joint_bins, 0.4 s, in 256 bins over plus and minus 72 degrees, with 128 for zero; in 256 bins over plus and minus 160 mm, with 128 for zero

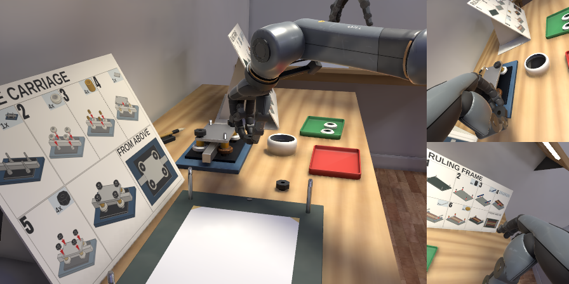R joints 38 53 -33 133 40 -98 62, 528 -144 294, 0 0 -100, 100 0 0, 96, tips 17 -13 122, 29 106 123, 6 107 125, -18 107 121. L joints -24 59 12 118 69 -56 -16, 440 440 100, 0 2 -100, -91 40 1, 19, tips 17 -29 123, 25 -64 124, 6 -65 125, -14 -43 56. Torso joints 703. Camera -94 1139 395, 64 -69 -34, -74 -68 0

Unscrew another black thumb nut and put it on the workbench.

128 128 128 128 128 128 128 255 128 128 128 128 128 128 128 128 128 128 128 128 135 128 124 102 166 107 46 13 128 128 128 128 128 128 128 128 128 128 128 128 128
